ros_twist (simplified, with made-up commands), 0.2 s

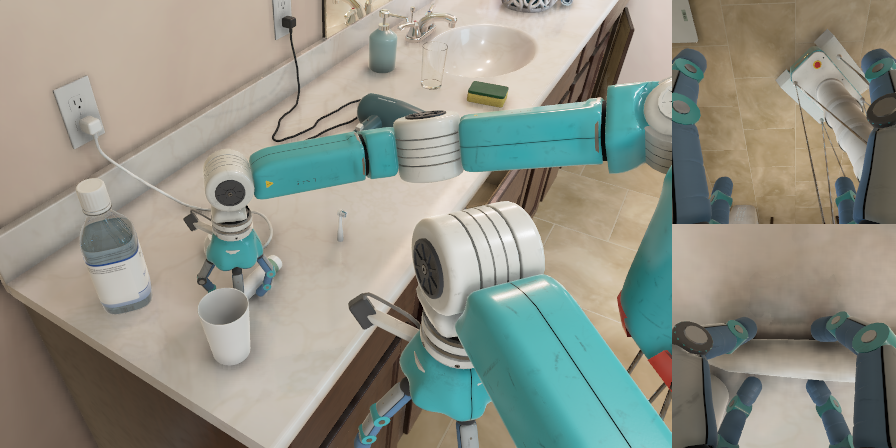R 602 -430 22, 5 6 -100, -100 -2 -5, 55, tips 0 -34 123, 34 0 123, 0 34 123, -34 0 123. L 418 -31 216, 0 0 -100, 0 -100 0, 126, tips 0 73 123, 73 0 123, 0 -73 123, -73 0 123. Camera 563 228 691, -14 -76 -63, -98 19 -1

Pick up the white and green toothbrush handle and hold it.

right_twist: {linear: {x: 0.012, y: 0.001, z: -0.008}, angular: {x: 0.00, y: 0.00, z: 0.00}}
right_gripper: {position: 0.047}
right_thumb: {thumb_x: 0.000, thumb_y: 0.025, thumb_z: 0.000}
right_index: {index_x: -0.022, index_y: 0.000, index_z: 0.000}
right_middle: {middle_x: 0.000, middle_y: -0.022, middle_z: 0.000}
right_ring: {ring_x: 0.022, ring_y: 0.000, ring_z: 0.000}
left_twist: {linear: {x: 0.006, y: -0.012, z: 0.006}, angular: {x: -0.16, y: -0.03, z: -0.02}}
left_gripper: {position: 0.116}
left_thumb: {thumb_x: 0.000, thumb_y: -0.050, thumb_z: 0.000}
left_index: {index_x: -0.052, index_y: 0.000, index_z: 0.000}
left_middle: {middle_x: 0.000, middle_y: 0.053, middle_z: 0.000}
left_ring: {ring_x: 0.052, ring_y: 0.000, ring_z: 0.000}
